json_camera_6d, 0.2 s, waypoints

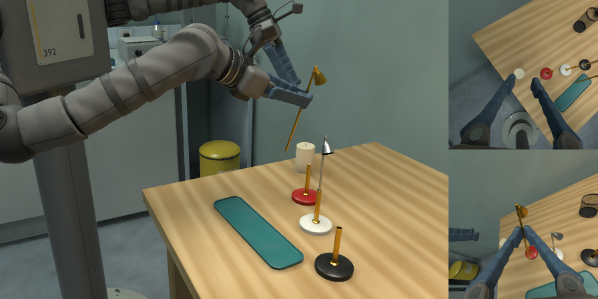R 157 -103 788, 83 25 50, 29 57 -77, 3. L 173 -172 1012, 47 87 16, -36 36 -86, 37. Camera 1287, 0 -92 -39
{"right": {"position": [0.157, -0.103, 0.788], "rotation": [0.476, -0.780, -0.406, 0.286, 0.574, -0.767], "gripper": 0.003}, "left": {"position": [0.173, -0.172, 1.012], "rotation": [0.809, -0.346, -0.475, -0.355, 0.356, -0.865], "gripper": 0.037}}

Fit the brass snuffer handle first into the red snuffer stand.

{"right": {"position": [0.177, -0.119, 0.818], "rotation": [0.324, -0.898, -0.298, 0.424, 0.420, -0.803], "gripper": 0.000}, "left": {"position": [0.173, -0.172, 1.012], "rotation": [0.810, -0.345, -0.474, -0.355, 0.355, -0.865], "gripper": 0.037}}
